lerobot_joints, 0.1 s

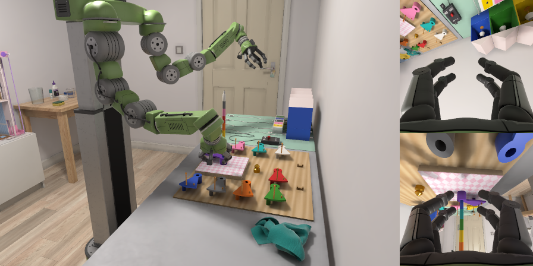R joints 17 6 47 47 103 -149 -131, 520 -166 872, -9 66 -74, -99 -13 0, 44, tips 18 -30 146, 18 30 146, -18 30 146, -18 -30 146. L joints 46 24 74 30 98 -137 -91, 578 465 1171, 61 -36 -71, 50 87 0, 43, tips 18 30 147, 18 -29 146, -18 -30 147, -18 30 146. Torso joints 699. Base. Camera 805 -1154 1310, -32 89 -31, 94 33 -1
{"right_j1.pos": 16.5, "right_j2.pos": 5.7, "right_j3.pos": 47.0, "right_j4.pos": 46.9, "right_j5.pos": 102.6, "right_j6.pos": -148.9, "right_j7.pos": -131.1, "right_grip.pos": 35, "right_thumb_x.pos": 18.2, "right_thumb_y.pos": -30.3, "right_thumb_z.pos": 146.3, "right_index_x.pos": 18.4, "right_index_y.pos": 30.1, "right_index_z.pos": 146.5, "right_middle_x.pos": -18.4, "right_middle_y.pos": 29.8, "right_middle_z.pos": 146.5, "right_ring_x.pos": -18.4, "right_ring_y.pos": -29.9, "right_ring_z.pos": 146.5, "left_j1.pos": 46.3, "left_j2.pos": 24.0, "left_j3.pos": 74.0, "left_j4.pos": 30.1, "left_j5.pos": 98.4, "left_j6.pos": -137.4, "left_j7.pos": -91.2, "left_grip.pos": 34, "left_thumb_x.pos": 18.3, "left_thumb_y.pos": 29.6, "left_thumb_z.pos": 146.5, "left_index_x.pos": 18.4, "left_index_y.pos": -29.4, "left_index_z.pos": 146.5, "left_middle_x.pos": -18.4, "left_middle_y.pos": -29.8, "left_middle_z.pos": 146.6, "left_ring_x.pos": -18.4, "left_ring_y.pos": 29.6, "left_ring_z.pos": 146.5, "t1.pos": 699.1, "forward.pos": 0.0, "left.pos": 0.0, "turn_left.pos": 0.0}

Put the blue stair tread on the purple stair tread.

{"right_j1.pos": 23.1, "right_j2.pos": -11.6, "right_j3.pos": 57.2, "right_j4.pos": 58.6, "right_j5.pos": 102.0, "right_j6.pos": -147.9, "right_j7.pos": -124.4, "right_grip.pos": 35, "right_thumb_x.pos": 18.2, "right_thumb_y.pos": -30.5, "right_thumb_z.pos": 146.2, "right_index_x.pos": 18.4, "right_index_y.pos": 29.8, "right_index_z.pos": 146.4, "right_middle_x.pos": -18.4, "right_middle_y.pos": 30.0, "right_middle_z.pos": 146.4, "right_ring_x.pos": -18.4, "right_ring_y.pos": -30.0, "right_ring_z.pos": 146.4, "left_j1.pos": 46.3, "left_j2.pos": 23.9, "left_j3.pos": 74.1, "left_j4.pos": 30.2, "left_j5.pos": 98.4, "left_j6.pos": -137.4, "left_j7.pos": -91.2, "left_grip.pos": 34, "left_thumb_x.pos": 18.3, "left_thumb_y.pos": 29.6, "left_thumb_z.pos": 146.6, "left_index_x.pos": 18.4, "left_index_y.pos": -29.5, "left_index_z.pos": 146.7, "left_middle_x.pos": -18.4, "left_middle_y.pos": -29.6, "left_middle_z.pos": 146.9, "left_ring_x.pos": -18.4, "left_ring_y.pos": 29.7, "left_ring_z.pos": 146.7, "t1.pos": 699.2, "forward.pos": 0.0, "left.pos": 0.0, "turn_left.pos": 0.0}
